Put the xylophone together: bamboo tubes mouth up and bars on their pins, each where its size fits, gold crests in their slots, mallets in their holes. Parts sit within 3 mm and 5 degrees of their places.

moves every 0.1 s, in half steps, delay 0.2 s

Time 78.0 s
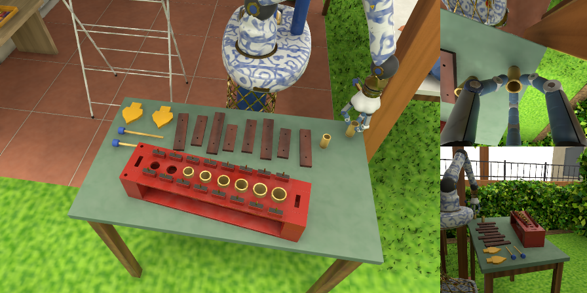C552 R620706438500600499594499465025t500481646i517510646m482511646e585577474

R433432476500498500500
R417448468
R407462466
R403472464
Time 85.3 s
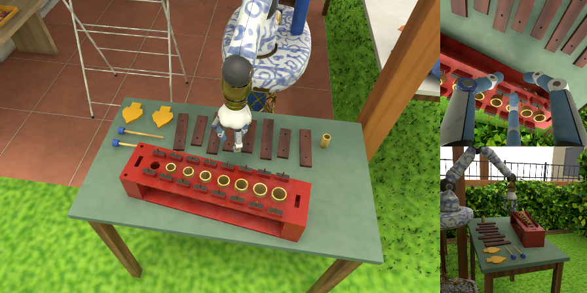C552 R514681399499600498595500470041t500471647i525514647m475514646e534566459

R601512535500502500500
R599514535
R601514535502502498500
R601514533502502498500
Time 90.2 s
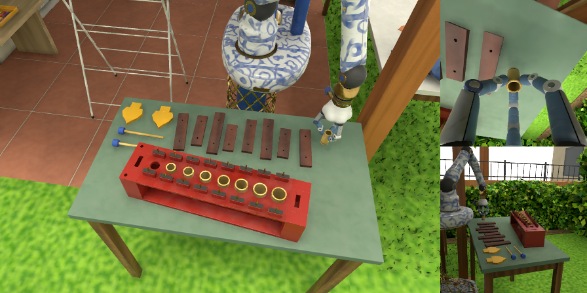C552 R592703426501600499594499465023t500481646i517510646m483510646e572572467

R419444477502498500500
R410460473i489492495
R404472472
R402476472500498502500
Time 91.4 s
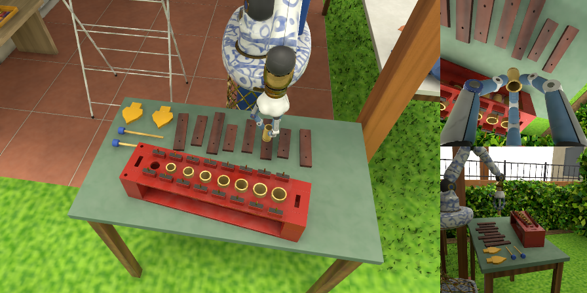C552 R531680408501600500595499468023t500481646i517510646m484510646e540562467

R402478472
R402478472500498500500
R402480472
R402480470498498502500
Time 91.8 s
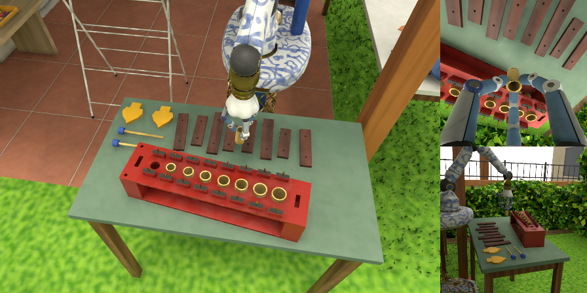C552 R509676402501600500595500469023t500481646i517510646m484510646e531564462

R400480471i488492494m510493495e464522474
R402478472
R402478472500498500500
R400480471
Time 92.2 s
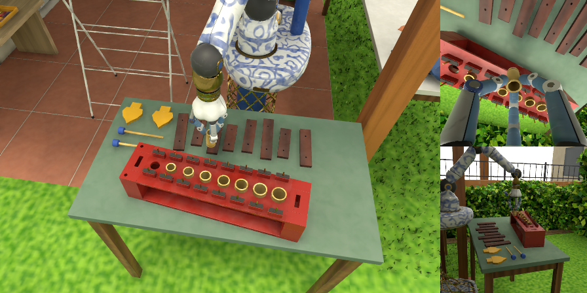C552 R486671395500600500596500470023t500481646i517509646m483510646e523569457

R400484471
R400492471498500502500
R404510472498498502500
R411528475
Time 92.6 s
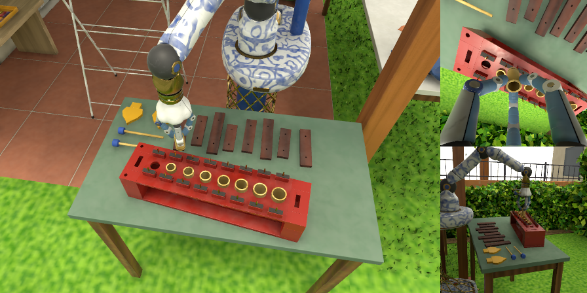C552 R464668389500600500596500471023t500481646i517509646m483509646e510578450

R436548483
R464560488
R485550495
R494532499
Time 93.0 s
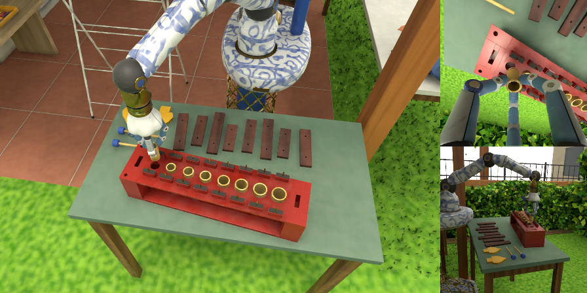C552 R450677385500600500596500472023t500481646i517509646m483509646e500591445

R500514500
hold
hold
hold
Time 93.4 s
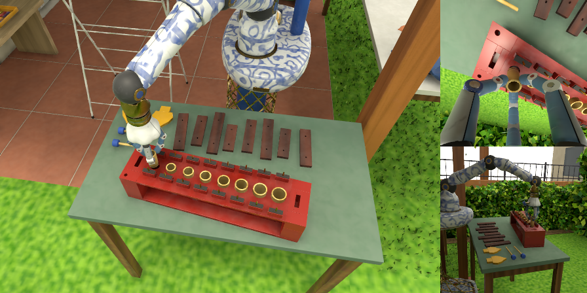C552 R449681385500600500596500472023t500481646i517509646m483509646e499593444

hold
R502504500502500498500
R502508502505498497500
R500512500
R500516500
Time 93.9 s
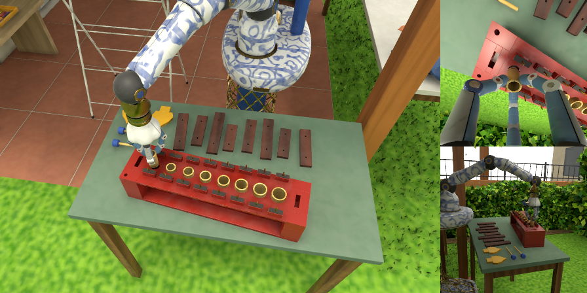C552 R449682385501600501596500472023t500481646i517509646m483509646e498594443

R500524500
R500530500e502516488
R500526500
R500516500
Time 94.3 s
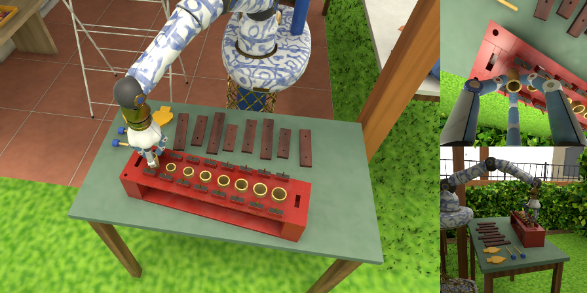C552 R449686385501600502596499473023t500481646i517509646m483509646e498597442

hold
hold
hold
hold
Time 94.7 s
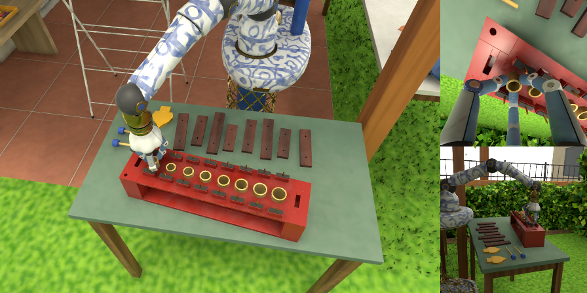C552 R449689385501600502596499473023t500481646i517509646m483509646e498598441

Rt500509497i488492493m510494495
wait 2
R500502500t500505498i494496497m505497498
Rt500500499i500500501m501500500
Rt500499499i501501500m499501500
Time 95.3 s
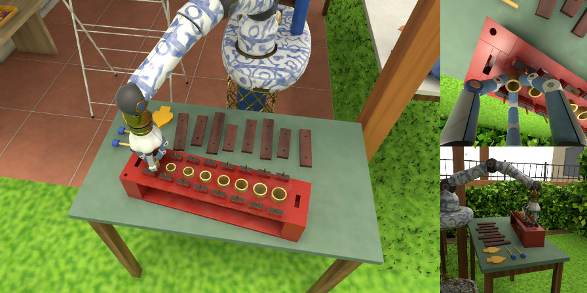C552 R449689385501600502596499473023t500480647i517509646m483509646e498598441

R500498502t500499500i501501500m499501500
R500496502t500498500i502501500m498501500
R500494500t500498500i502501500m498501500
R500486500t500492500i507504500m493504500
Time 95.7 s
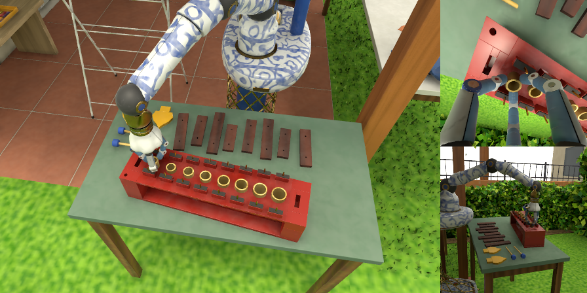C552 R449690385501600502596499473027t500478646i519510646m482510646e498598441

R502474502t500487500i512507500m488507500
R504454511t500483500i515509500m484509500
R507442526500496500500t500484500i515509500m485509500
R513458558500494500500t500489500
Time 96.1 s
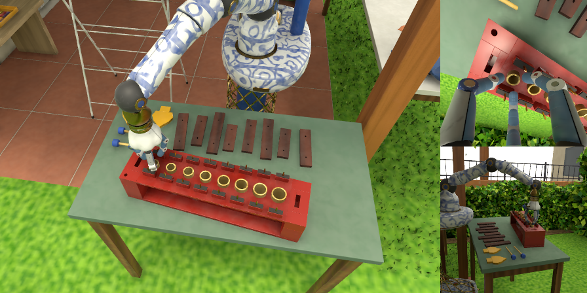C552 R449685386501600502596499473046t500468647i527515647m473515646e499594443

R519486588500494500500
R522510599500492500500
R522528599502490500500
R522538599502490500500
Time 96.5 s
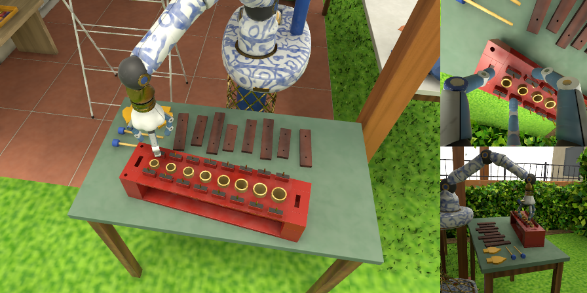C552 R452679400501600500597500477074t500455647i539522646m461522646e503579453

R522540599500490500500e507466534
R522540599500490500500
R521540596502490500500
R521542594502490500500
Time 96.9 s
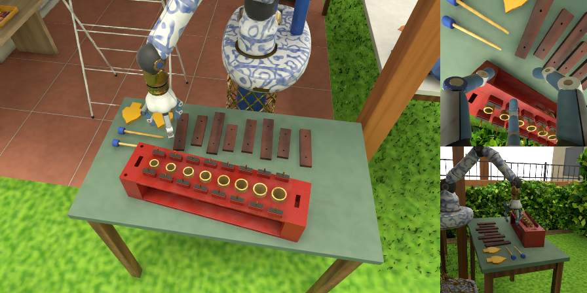C552 R457687422500600500599500485074t500455647i539522646m461522646e505570462

R522548592500492500500
R519558584500492500500
R516568573500492500500
R509572553500494500500
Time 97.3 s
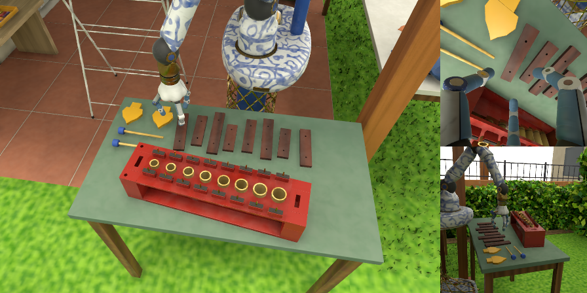C552 R462698442500600500600500492074t500454647i539522646m461522646e500569468

R508568532500496500500
R505550515500498500500
R503532507e474520499
Re485510503
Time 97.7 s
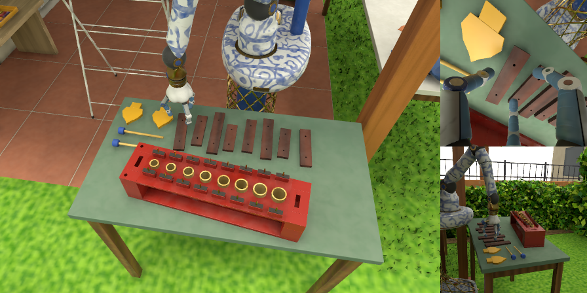C552 R464713453500600500600500496074t500454647i539522646m461522646e490575467

R500504500
hold
hold
R498498500
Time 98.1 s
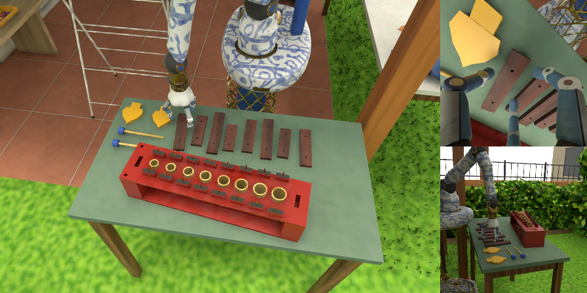C552 R464716453500600500600500496074t500454647i539522646m461522646e488577467

hold
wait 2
R500506500t500505500i496498500m504498500
R500514500
R500524500t500505500i496498500m504498500
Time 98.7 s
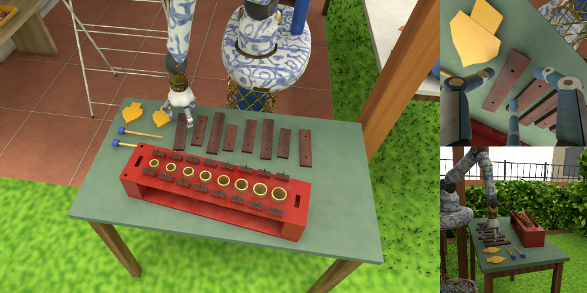C552 R464716453500600500600500496073t500455647i539522646m461522646e488577467

R500530500i496498500m504498500
R502526500t500506499i492495499m508495499
R500518498t500502500i498499500m501499500
Rt500499500i501501500
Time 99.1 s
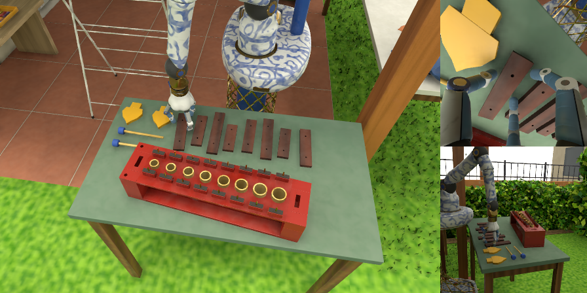C552 R464722453500600500600500496061t500461646i533519646m467519646e484581465

R500502500m496502501
hold
hold
Rt500502500i499499500m501499500
Rt500508500i497498500m504498500
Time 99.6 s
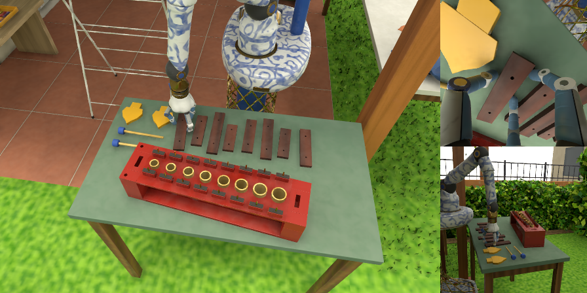C552 R464723453500600500600500496061t500461646i533519646m467519646e484582465

Rt500510500
Rt500505500i496498500
Rt500498500i501500500m504497500
hold
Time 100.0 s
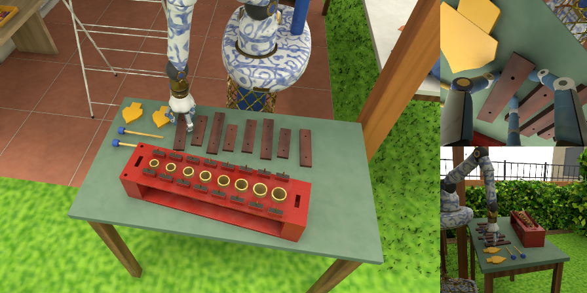C552 R464723453499600500600501496055t500465647i531519646m469519647e484582465

Rm504497500
Rt500501500m501499500
Rt500505499i495497499m505497499
Rt500509498i490494498m510494497
Rt500512497i487493497m513492496
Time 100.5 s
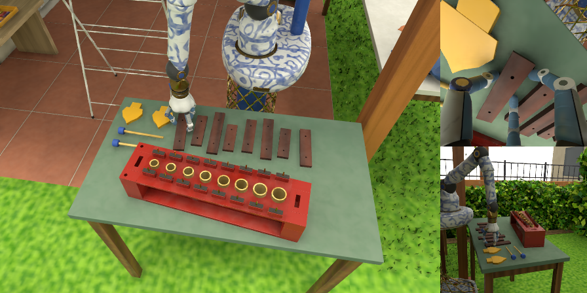C552 R464723453500600499600500496056t500463647i532518646m471517647e484582465

Ri490494497m510493496
Rt500512497i493493497m507492497
Ri498493498m503492498
Ri499492499m501492499
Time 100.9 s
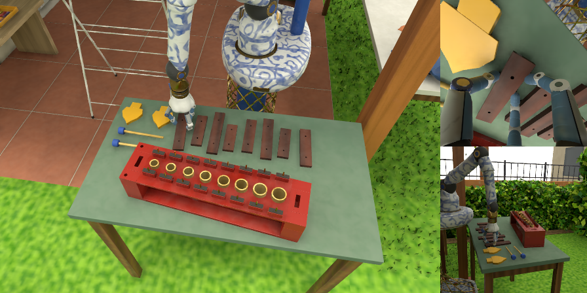C552 R464723453499600500600501497043t500465646i522516644m479516644e484582465

R500500500m501491499
R500490500
R500474500i500492499
R503450496
R506430493500502500500i501492499m500491499
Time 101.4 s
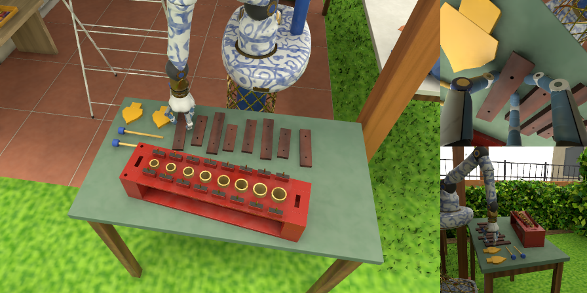C552 R464720453499600500600501496044t500464647i523515645m479515645e485580466

R513414484500504500500
R520404471500504500500
R530408455500504498500i501492499m499491498
R538418445502506498500
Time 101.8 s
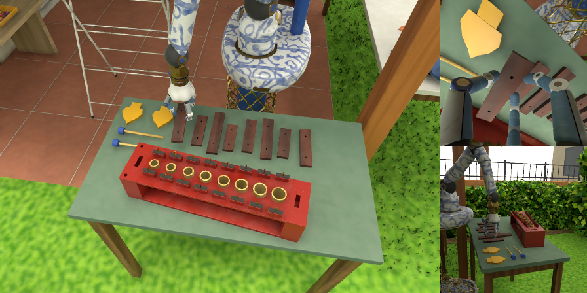C552 R467702449499600499600501494044t500464647i523515645m479515645e499567471

R544430436502506500500e569474502
R550438427500506500500e560482498
R555448422500508498500
R557458420500508498500
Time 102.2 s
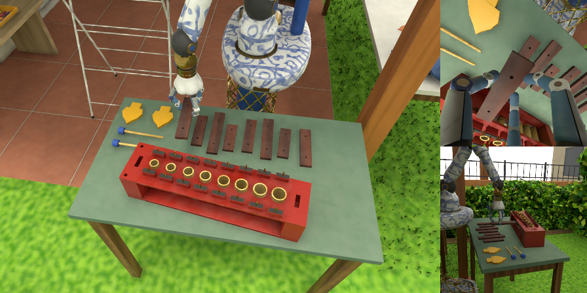C552 R477686435499600500599501490044t500464647i523515645m478514645e514561473

R558464416500506500500
R558466416500506500500
R560468416498506498500
R559468414498508500500
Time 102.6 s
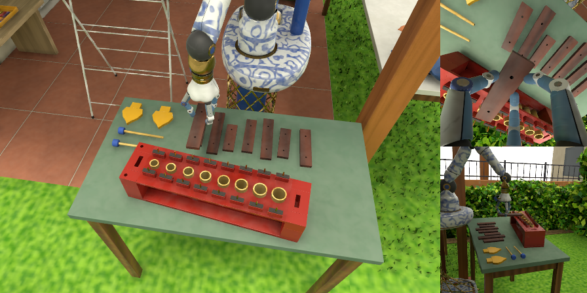C552 R490677417499600500599501484044t500464647i523515645m478514645e521561469

R558468416498508500500
R560468416498506500500
R560472416500506500500
R561480414500506500500
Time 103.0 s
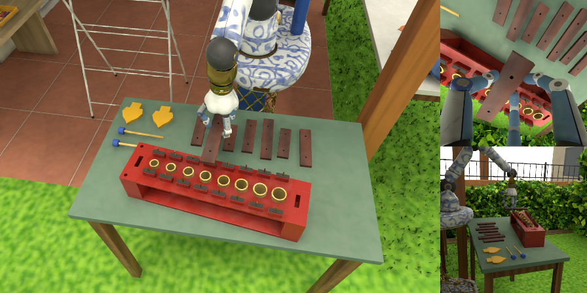C552 R503670398499600500598501478044t500464647i523515645m478514645e527564463

R559502414498504498500
R555524422498504498500
R538548445498504500500
R523562468498504500500e516538462
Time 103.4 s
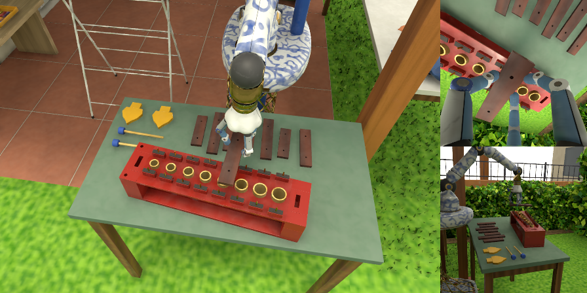C552 R516670379500600501597500474044t500464647i523515645m478514645e531573451

R509550488t500514496i502492499m499491499
R503532496
R498516502
hold
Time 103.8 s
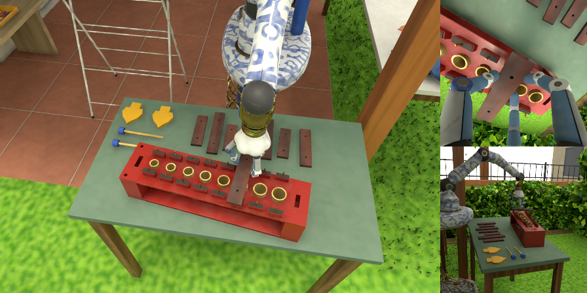C552 R519681375500600500596500473044t500464647i523515645m478514645e533579445

hold
R500498500498500502500
hold
hold
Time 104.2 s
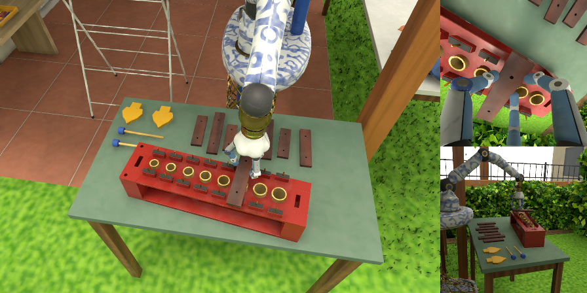C552 R519681375500600499596500473044t500464647i523515645m478514645e533579445

hold
R502498500498500502500
R506498499495500503500
R504504499
R502508500
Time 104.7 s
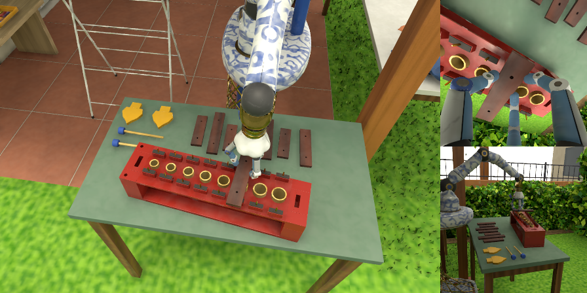C552 R519681375499600498596501473044t500464647i523515645m478514645e534578446

R500512500
R500514500
R500516500
R500516500
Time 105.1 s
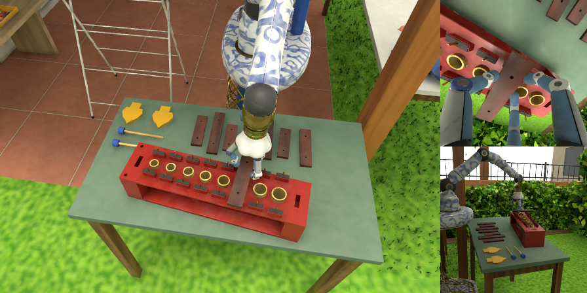C552 R520683375498600497596501473044t500464647i523515645m478514645e534579445

R500514500
R500512502
hold
hold
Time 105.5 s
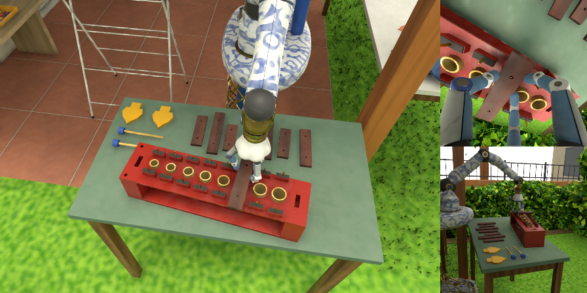C552 R520687375498600497596501473044t500464647i523515645m478514645e534581444

hold
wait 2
R500502500t500507498i501497500m500496499
Rt500501500i499500500m501500500
Rt500499500i501500500m499500500
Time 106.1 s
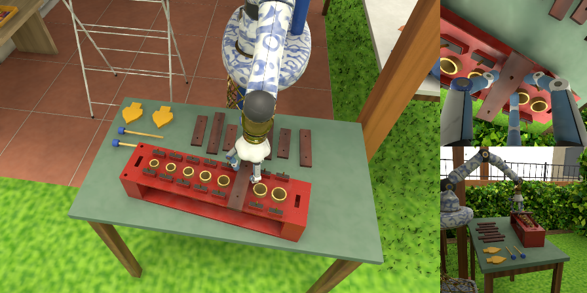C552 R520687375498600497596501473044t500464647i523515645m478514645e534581444

R500498500t500499500i502501500m498501500
R500496500t500498500i503501500m497501500
R500494500t500498500i504501500m496501500
R500488500t500492500i511505501m487505501
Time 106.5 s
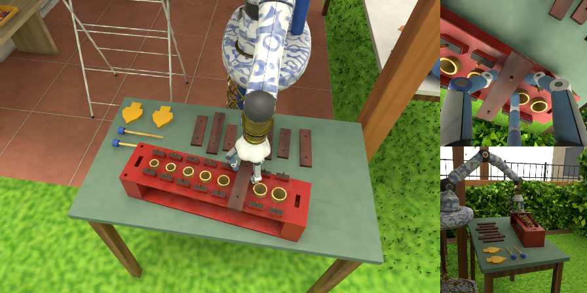C552 R520687375498600497596501473048t500461647i524516645m477516645e534581444

R502476500t500491499i513506501m485506501
R509458506500498500500t500495499i511505501
R519446516
R542460535500498500500t500501500
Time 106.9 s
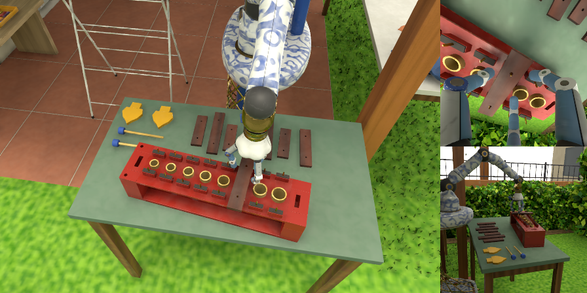C552 R521682375498600497596501473071t500453646i536521646m464521646e534578446

R564484554502496500500m498501500
R575508561502496498500i501501500
R575524562502496498500
R575534562502496498500
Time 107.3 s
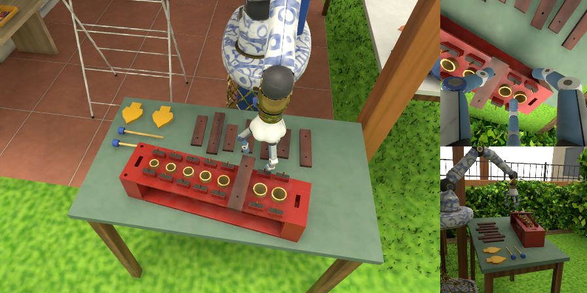C552 R533678385498600497597501475075t500454646i538522646m461523646e539570455

R573536560502494500500
R573536560502494500500
R573534560502496498500
R573534560502496498500e538498516
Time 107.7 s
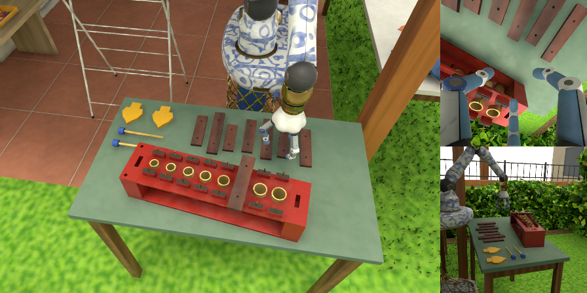C552 R550686399498600497598501479075t500454646i539523646m461523646e546567459

R573536560502496498500e542502513
R573540560502496498500
R567546559500496498500
R562556554500496498500
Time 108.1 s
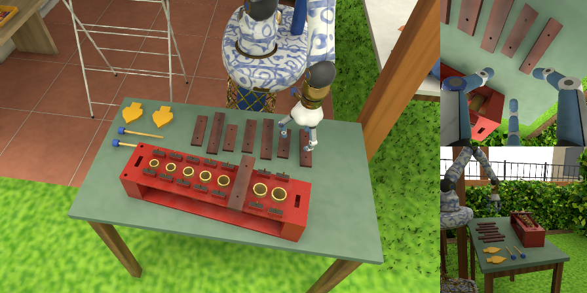C552 R566694412499600498598500482075t500454646i539523646m461523646e555568462

R554566544502496498500
R537568530
R521562519500498500500
R509546508
